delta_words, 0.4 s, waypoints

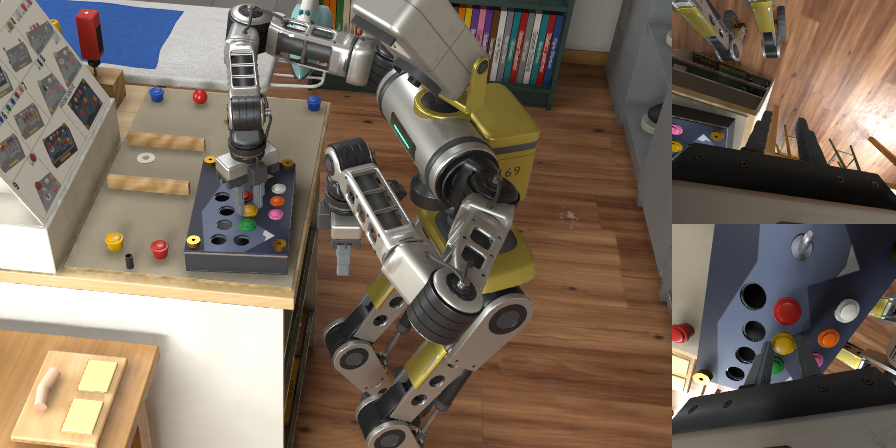R -126 1129 1374, 0 100 0, 81 0 58, 31. L 51 1054 1144, 0 100 0, 2 0 -100, 34. Base. Camera 2071, 2 65 76, 100 -4 0

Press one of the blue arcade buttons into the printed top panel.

R right 12 up 23 away 50 tipaway 0 L right 0 tipaway 0 B500500500
